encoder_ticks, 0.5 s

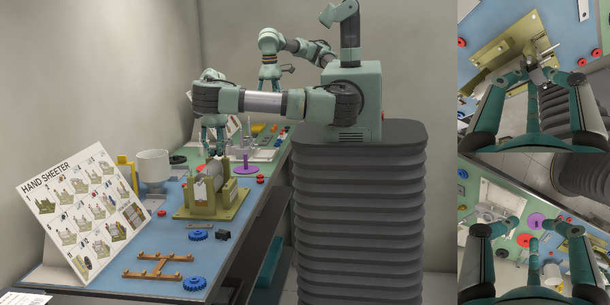R joints 117 73 -91 124 -118 133 99, 345 -358 269, -1 0 -100, 7 100 0, 40, tips 0 -36 147, 21 12 147, -21 13 146. L joints 97 14 -92 96 -118 108 -43, 479 0 172, 2 -1 -100, 0 -100 1, 20, tips 0 25 148, 12 -9 147, -11 -9 147. Torso joints 388. Base. Camera -42 1666 669, 26 -92 -28, -96 -26 -7
3377,2873,1010,3460,703,3565,3177,40,0,-36,147,21,12,147,-21,13,146,3157,2207,1007,3135,702,3272,1563,20,0,25,148,12,-9,147,-11,-9,147,388,0,0,2048

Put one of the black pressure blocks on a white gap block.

3377,2873,1010,3461,703,3565,3178,40,0,-36,147,21,12,147,-21,12,146,3145,2220,1015,3151,695,3257,1574,5,0,5,139,5,3,141,-3,4,140,388,0,0,2048
